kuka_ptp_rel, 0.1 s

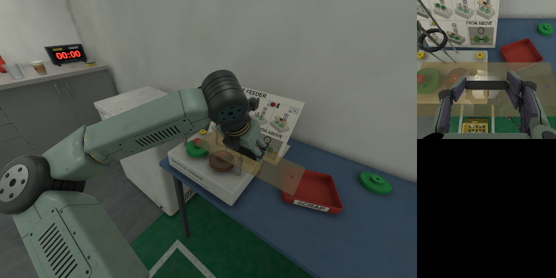R joints -38 99 55 131 82 83 -41, 567 -256 200, 32 -48 -82, -84 -54 0, 79. Torso joints 620. Base. Camera 239 -27 514, 76 -25 -59, -31 -95 0

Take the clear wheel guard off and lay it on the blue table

PTP_REL {A1 2.42, A2 2.20, A3 -0.08, A4 1.34, A5 -0.07, A6 -0.48, A7 -4.55}
GRIP(66.2)
